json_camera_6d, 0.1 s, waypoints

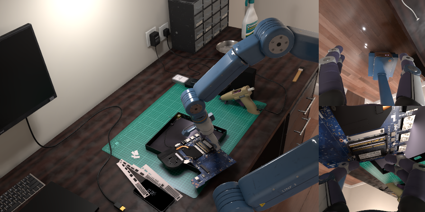R 197 133 1282, 37 63 69, -41 -56 72, 53, tips 0 -35 133, 12 35 135, -12 35 135. L 174 386 831, 10 78 61, -14 -60 79, 126, tips 0 75 145, 12 -74 147, -12 -74 147. Camera 958, -10 -78 -61
{"right": {"position": [0.197, 0.133, 1.282], "rotation": [-0.836, 0.547, -0.053, -0.410, -0.557, 0.722], "gripper": 0.053, "thumb": [0.000, -0.035, 0.133], "index": [0.012, 0.035, 0.135], "middle": [-0.012, 0.035, 0.135]}, "left": {"position": [0.174, 0.386, 0.831], "rotation": [-0.985, 0.167, -0.049, -0.141, -0.598, 0.789], "gripper": 0.126, "thumb": [0.000, 0.075, 0.145], "index": [0.012, -0.074, 0.147], "middle": [-0.012, -0.074, 0.147]}}

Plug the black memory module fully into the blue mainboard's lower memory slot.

{"right": {"position": [0.197, 0.134, 1.283], "rotation": [-0.835, 0.548, -0.054, -0.411, -0.556, 0.723], "gripper": 0.053, "thumb": [0.000, -0.035, 0.132], "index": [0.012, 0.034, 0.135], "middle": [-0.012, 0.034, 0.135]}, "left": {"position": [0.174, 0.386, 0.831], "rotation": [-0.985, 0.166, -0.050, -0.141, -0.598, 0.789], "gripper": 0.126, "thumb": [0.000, 0.075, 0.145], "index": [0.012, -0.074, 0.147], "middle": [-0.012, -0.074, 0.147]}}
